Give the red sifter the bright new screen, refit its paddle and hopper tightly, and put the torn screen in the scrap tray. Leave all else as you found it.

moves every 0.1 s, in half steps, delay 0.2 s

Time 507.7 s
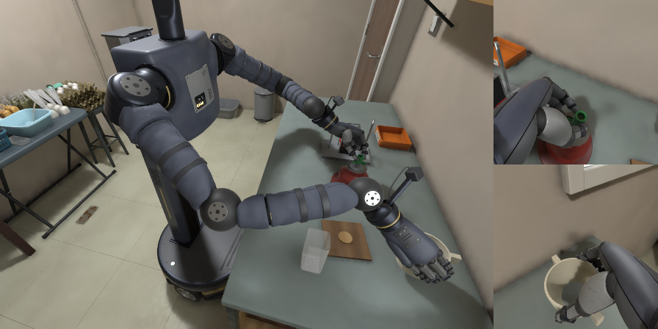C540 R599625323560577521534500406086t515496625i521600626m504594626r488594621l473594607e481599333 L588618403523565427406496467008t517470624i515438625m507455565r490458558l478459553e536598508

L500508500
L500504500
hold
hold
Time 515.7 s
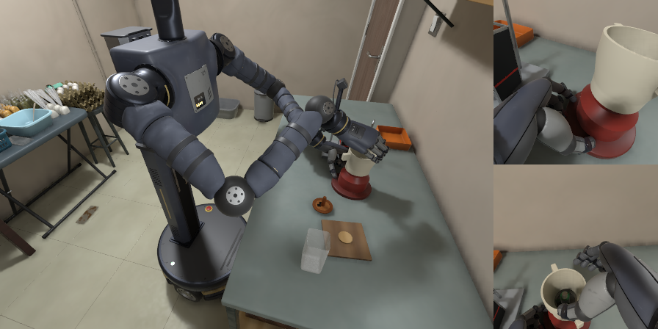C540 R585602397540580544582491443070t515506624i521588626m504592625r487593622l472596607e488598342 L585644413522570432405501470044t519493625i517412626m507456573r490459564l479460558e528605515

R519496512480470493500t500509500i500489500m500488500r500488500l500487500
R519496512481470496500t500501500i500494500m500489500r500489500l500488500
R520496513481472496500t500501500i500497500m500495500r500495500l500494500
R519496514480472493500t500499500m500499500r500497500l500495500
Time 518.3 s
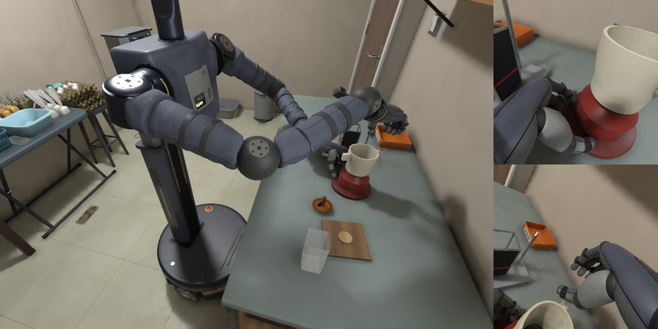C540 R601598409528595517582467547035t538534624i522585626m504582629r487575623l472573609e502575347 L585644413522570432405501470044t519493625i517412626m507456573r490459564l479460558e528605515

Rt490531475m500521486l496524485
Rt491513489i500502498m500509491r500507494l499509493
Rt501496503i495484514m500491506r500495504l499505495
Rt496484510i491453528m499445519r501469519l500491507
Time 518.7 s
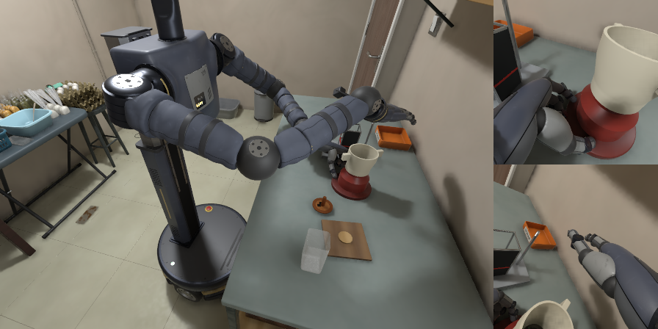C540 R601598409528595517582467547030t561600576i526641600m504648608r482642601l461616592e502575347 L585644413522570432405501470044t519493625i517412626m507456573r490459564l479460558e528605515

Rt487470513i492426523m501405496r504421509l507452514
Rt474460506i497428509m502413462r507408470l515424491
Rt469459497i499457499m502454455r506437451l514436463
Rt477472493i500484497m501489474r503480458l514473458
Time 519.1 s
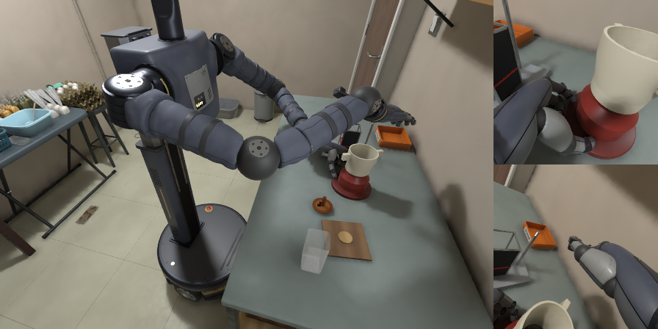C540 R601598409528595517582467547000t554586586i517595627m504589624r484603620l463602601e502575347 L585644413522570432405501470044t519493625i517412626m507456573r490459564l479460558e528605515

Rm501498492l505496481
Rm500499494r500500494l501499494
R503504500t498498498i500497500m500500495r500500498l500500497
R503510500i500498500
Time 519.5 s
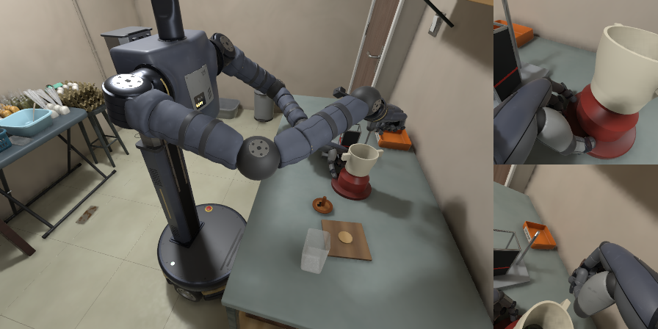C540 R601598409528595517582467547000t523546582i517552625m506544579r490540568l478539563e502575347 L585644413522570432405501470044t519493625i517412626m507456573r490459564l479460558e528605515

R500518500i500496499
R500528500
R501534498498500499500
R501538498
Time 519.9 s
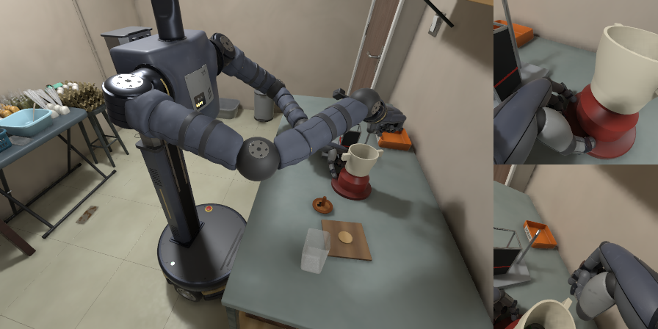C540 R601600409528595517582468547000t521545580i517550625m506544574r490540567l478539560e501576347 L585644413522570432405501470044t519493625i517412626m507456573r490459564l479460558e528605515

R500540497
R501534498
R503528500
R503518500
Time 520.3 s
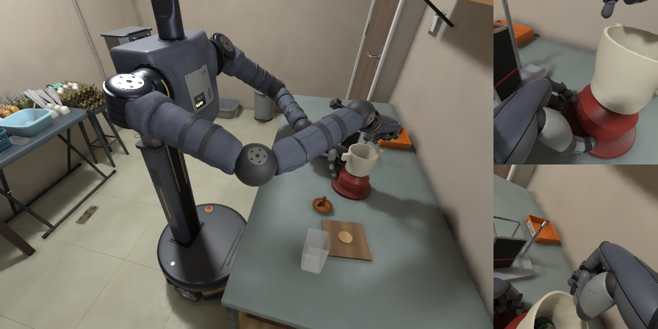C540 R601607408528595516582467547000t521544580i517548625m506544574r490540566l478539560e500580347 L585644413522570432405501470044t519493625i517412626m507456573r490459564l479460558e528605515

R504512498e501496498
R508506489e502492497
R514502478
R515500466
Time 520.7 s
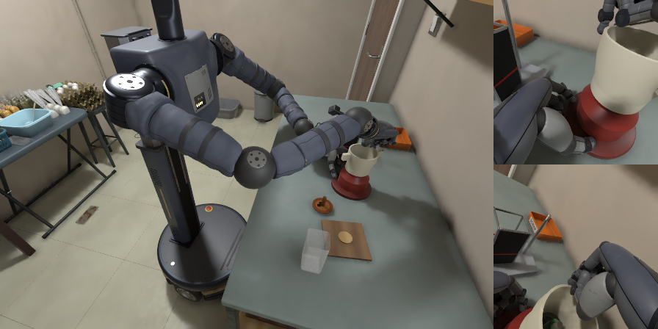C540 R601612408528595516582467547000t521544580i517548625m506544574r490540566l478539560e500581348 L585644413522570432405501470044t519493625i517412626m507456573r490459564l479460558e528605515

R515502454
R505502439
R488502429
R461502426
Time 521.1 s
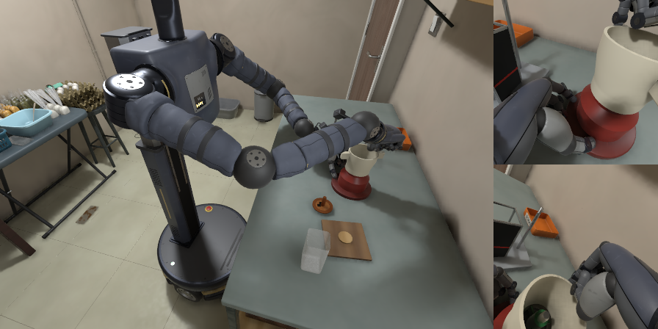C540 R603612401528595516582467547000t521544580i517548625m506544574r490540566l478539560e499581346 L585644413522570432405501470044t519493625i517412626m507456573r490459564l479460558e528605515

R437502433
R415504459
R406504492e439512432
R411504529
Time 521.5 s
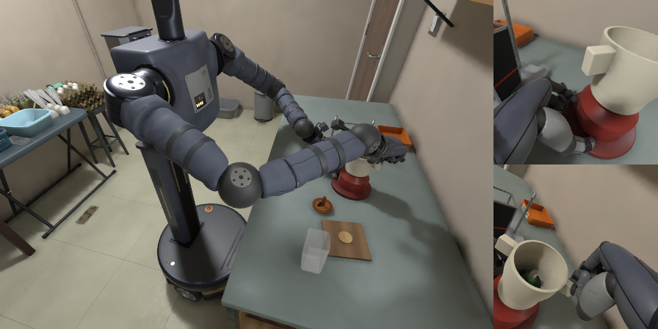C540 R595612386529594516582467547000t521544580i517549625m506544574r490540566l478539560e491583333 L585644413522570432405501470044t519494625i517412626m507456573r490459564l479460558e528605515

R425504557
R450504580i500498499
R478502593
R513502597
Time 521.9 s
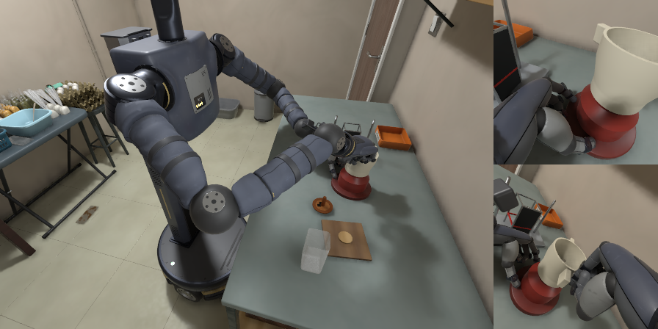C540 R576612391529594516582467547000t521544580i517549625m506544574r490540566l478539560e480587323 L585644413522570432405501470044t519494625i517412626m507456573r490459564l479460558e528605515

R544502588
R573502567i500502501
R590502540
R596502504i500501501
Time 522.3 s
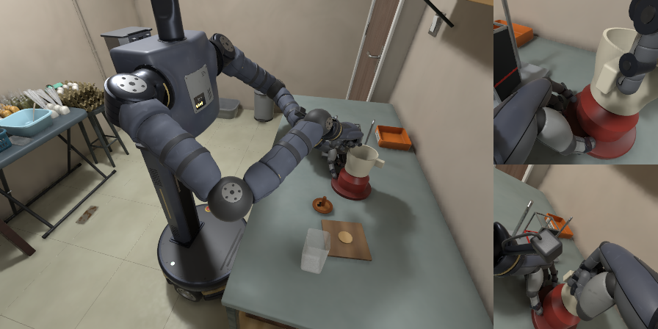C540 R577613411528595516582468547000t521544580i518546624m506544574r490540566l478539560e489590335 L585644413522570432405501470044t519494625i517412626m507456573r490459564l479460558e528605515

R593502472i500499500
R579502441i500501500
R555502419
R524502404i499501501e491488468
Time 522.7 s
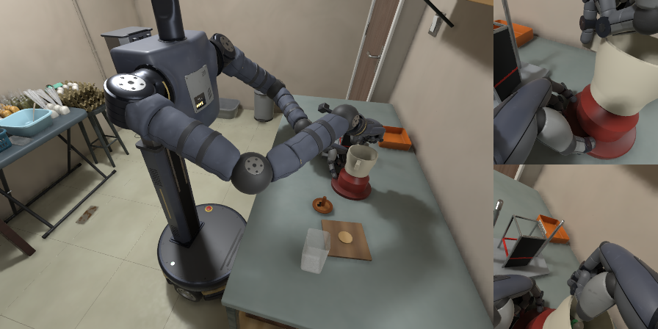C540 R597613413528595516582468547000t521544580i518546624m506544574r490540566l478539560e499584348 L585644413522570432405501470044t519494625i517412626m507456573r490459564l479460558e528605515

R494502401i499503501
R460502413i499501500
R433504433
R414502461i499502501
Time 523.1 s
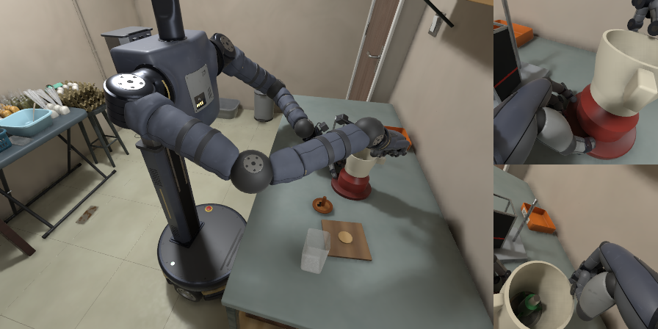C540 R602613394528595516582467547000t521544580i517548625m506544574r490540566l478539560e497582343 L585644413522570432404501470044t519494625i517412626m507456573r490459564l479460558e528605515

R408502494
R412504527
R425504557
R449502582e503512510
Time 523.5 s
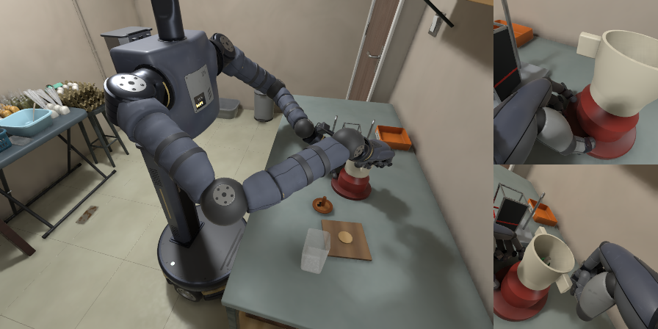C540 R585613385529594516582467547000t521544580i517550625m506544574r490540566l478539560e483587326 L585644413522570432404501470044t519494625i517412626m507456573r490459564l479460558e528605515

R478502593
R515502594i500498499
R541504583i500498499
R553502557
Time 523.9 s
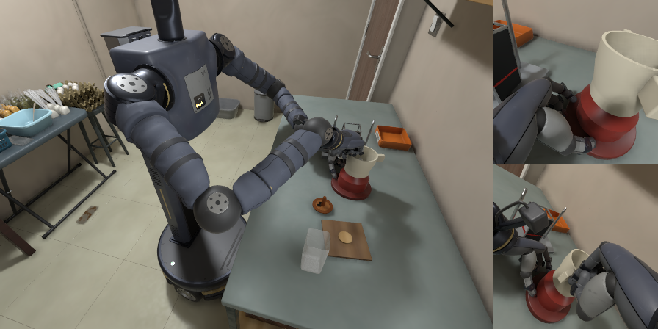C540 R573613401529594516582467547000t521544580i517549625m506544574r490540566l478539560e482590327 L585644413522570432405501470044t519494625i517412626m507456573r490459564l479460558e528605515

R551502533i499502501
R539500514i499503501
R525500504i499502500
R513502500i500499500
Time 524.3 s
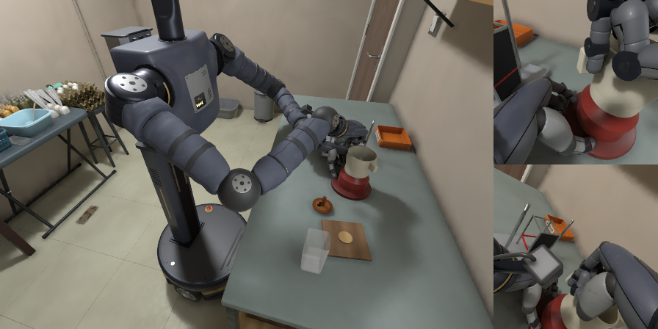C540 R582613414528595516582468547000t521544580i517547624m506544574r490540566l478539560e492590340 L585644413522570432404501470044t519494625i517412626m507456573r490459564l479460558e528605515

hold
hold
Ri499502501
hold
